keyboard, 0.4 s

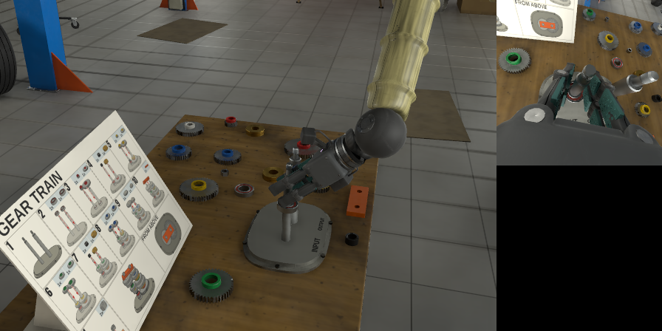R 80 552 911, -65 69 32, 45 1 89, 27. Base. Camera 688, 0 48 88, 100 -1 0

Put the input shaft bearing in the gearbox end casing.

> f53 x1
